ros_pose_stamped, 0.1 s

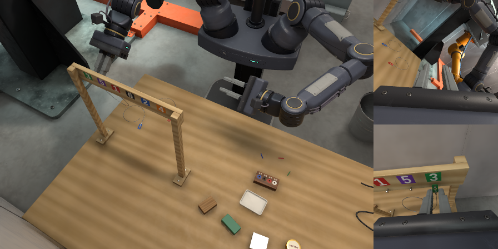R 708 -317 335, 82 -9 -57, -11 -99 0, 11. L 545 38 267, -24 -96 -14, -70 7 71, 25. Camera 1157 190 979, -50 -24 -83, -40 92 -3
right_pose: {position: {x: 0.7075, y: -0.3166, z: 0.3352}, orientation: {x: 0.885, y: -0.050, z: 0.463, w: 0.024}}
right_gripper: {position: 0.0112}
left_pose: {position: {x: 0.5449, y: 0.0376, z: 0.2672}, orientation: {x: 0.658, y: -0.368, z: 0.173, w: 0.633}}
left_gripper: {position: 0.0253}

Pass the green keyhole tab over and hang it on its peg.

right_pose: {position: {x: 0.7110, y: -0.3165, z: 0.3344}, orientation: {x: 0.885, y: -0.050, z: 0.463, w: 0.024}}
right_gripper: {position: 0.0000}
left_pose: {position: {x: 0.5448, y: 0.0377, z: 0.2672}, orientation: {x: 0.658, y: -0.368, z: 0.173, w: 0.634}}
